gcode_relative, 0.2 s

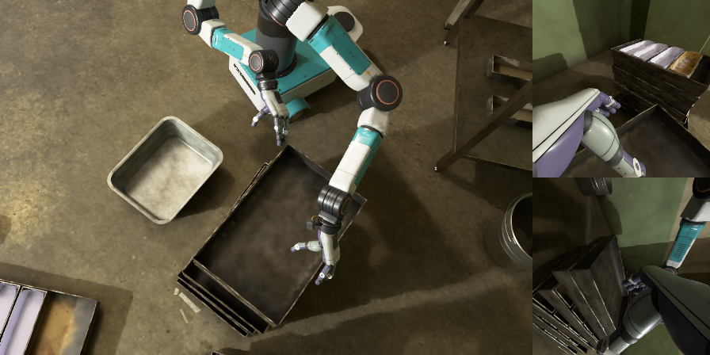R 285 356 458, 60 33 -73, -32 93 16, 93, tips 15 -10 122, 21 103 119, 4 105 123, -12 106 120, -28 102 98. L 428 769 472, 60 -7 -80, 9 -98 16, 93, tips 15 10 122, 21 -103 119, 4 -105 123, -13 -106 119, -29 -102 98. Camera 766 830 1773, -27 -25 -93, -83 55 10

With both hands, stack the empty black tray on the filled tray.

M2
